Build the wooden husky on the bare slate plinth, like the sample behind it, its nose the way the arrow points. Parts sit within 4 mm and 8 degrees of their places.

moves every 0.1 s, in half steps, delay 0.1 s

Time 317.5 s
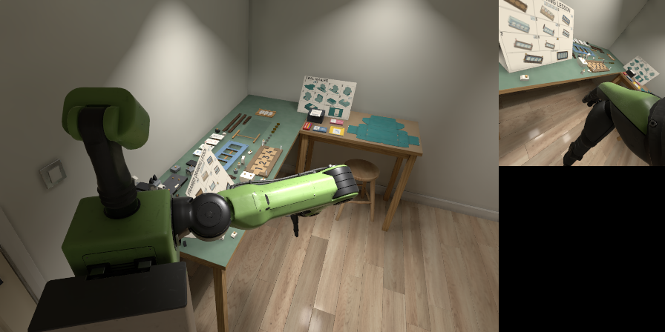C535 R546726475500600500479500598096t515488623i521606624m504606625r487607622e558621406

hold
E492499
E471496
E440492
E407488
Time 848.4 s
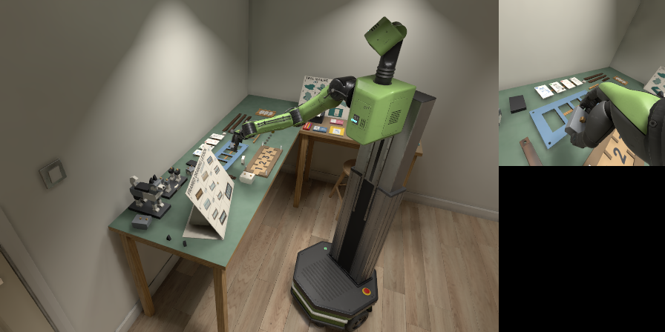C535 R481725620473596506495492600043t515517624i524575626m507575625r490543556e564677620

R541534437486532480500
R534536443488530478500
R526540452489528476500
R516544464489528476500
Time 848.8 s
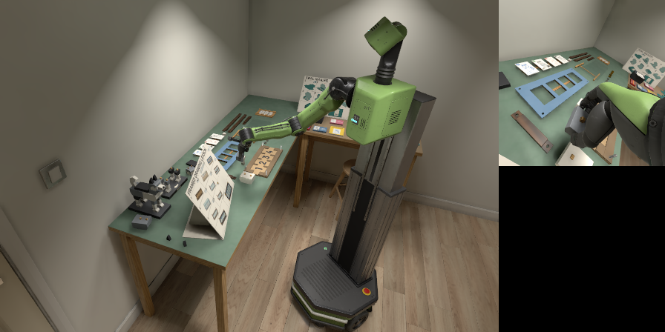C535 R488732609487599502514500599043t515517624i524575626m507575625r490543556e562682610

R507544474491526475500
R503528485495516483500
R501510496
hold
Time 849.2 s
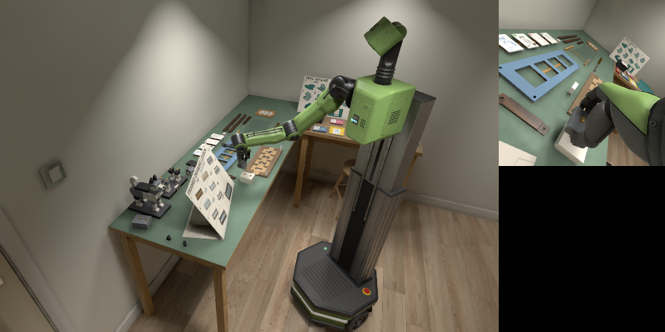C535 R490740605502600498529502596043t515517624i524575626m507575625r490543556e554683598

hold
hold
hold
R498498500
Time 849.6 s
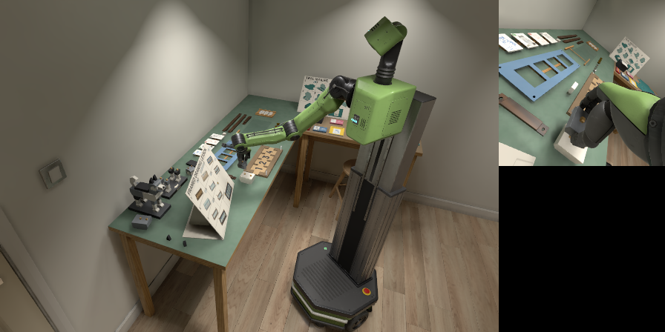C535 R490740605501600498529502596043t515517624i524575626m507575625r490543556e554683598

hold
hold
hold
hold
R503520493498510488500
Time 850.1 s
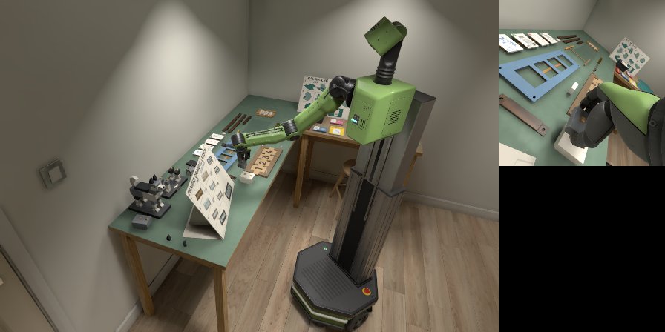C535 R490739605501600498528502596043t515517624i524575626m507575625r490543556e554683598

R506540489494518479500
R508536486494516479500t502515497
R508522488495510485500
R507510493
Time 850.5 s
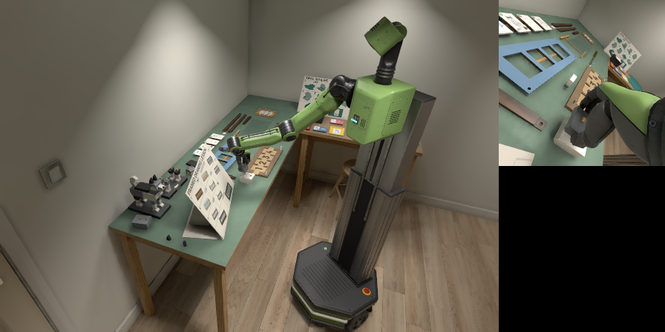C535 R492745603512599494537501593043t515517624i524575626m507575625r490543556e548680592

R504502497500502498500
hold
hold
R498504500500498502500
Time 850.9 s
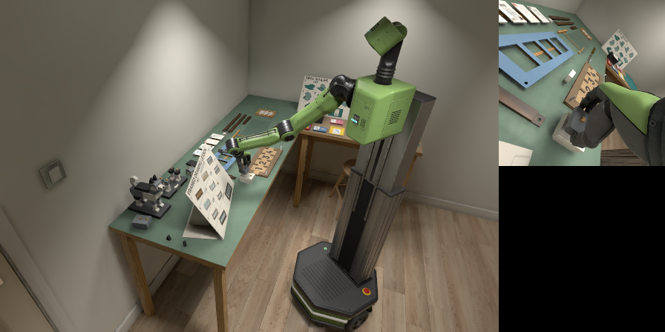C535 R493747602516598492540501592043t516517624i524575626m507575625r490543556e546679590

R500510502501498504500
R502510502501498504500
R502508500
R500506498
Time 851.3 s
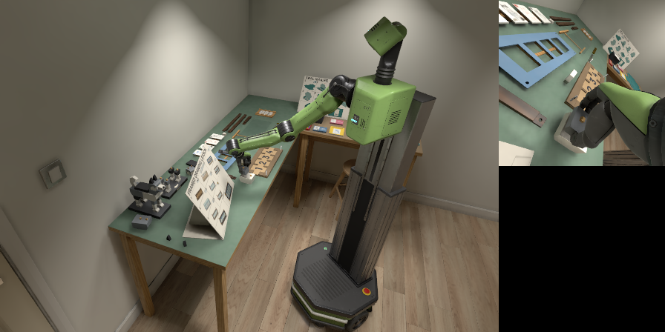C535 R493748603514599493538502592043t516517624i524575626m507575625r490543556e547680590

R498504498
R498504500500500500500
R500504500
R500506500500500500500
